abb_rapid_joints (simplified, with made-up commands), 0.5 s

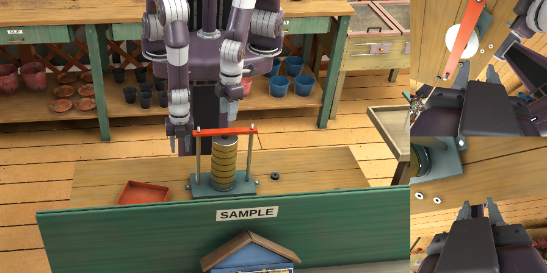R joints -12 10 79 89 7 2 5, 289 -139 84, 0 1 -100, 1 -100 -1, 40. L joints -31 15 23 111 0 30 -40, 351 16 269, 1 -1 -100, -94 -33 -1, 40. Torso joints 829. Base. Camera 1605 -217 1168, -78 10 -62, 11 99 2
T_ROB_R: MoveAbsJ [-12.2,10.2,78.8,88.6,6.7,2.2,5.2], v10, fine, tool0;
T_ROB_R: g_MoveTo 39.6;
T_ROB_L: MoveAbsJ [-30.6,15.2,23.2,111.2,0.2,29.5,-40.1], v10, fine, tool0;
T_ROB_L: g_MoveTo 40.3;
Set_torso [829.3];
Set_base [0.0,0.0,0.0];

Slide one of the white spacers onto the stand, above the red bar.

T_ROB_R: MoveAbsJ [-12.2,10.3,78.9,88.5,6.7,2.1,5.2], v10, fine, tool0;
T_ROB_L: MoveAbsJ [-31.6,18.8,28.8,117.8,0.4,13.8,-17.3], v150, fine, tool0;
